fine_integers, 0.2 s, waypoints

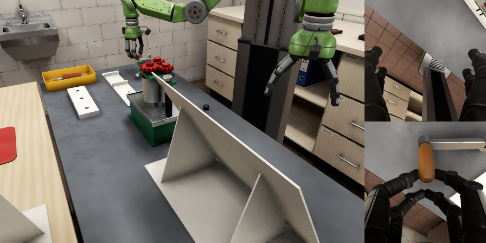R 243 -527 920, 0 -1 -100, 92 40 0, 16, tips 18 -13 146, 18 18 146, -18 4 146, -18 -6 146. L 455 336 1060, 0 0 -100, 32 -95 0, 126, tips 18 74 147, 18 -74 147, -18 -74 147, -18 74 147. Base. Camera 1094 508 1345, -65 -56 -52, -65 76 -1
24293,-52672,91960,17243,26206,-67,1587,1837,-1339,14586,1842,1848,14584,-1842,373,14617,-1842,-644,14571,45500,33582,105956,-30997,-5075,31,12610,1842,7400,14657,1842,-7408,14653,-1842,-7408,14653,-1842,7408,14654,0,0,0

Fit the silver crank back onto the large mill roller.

24043,-52050,91911,17263,26245,-1,87,1845,74,13958,1842,-304,13696,-1842,-1877,13354,-1842,1435,13421,45497,33578,105959,-31008,-5077,40,12610,1842,7401,14657,1842,-7408,14653,-1842,-7408,14653,-1842,7408,14653,-2,0,0
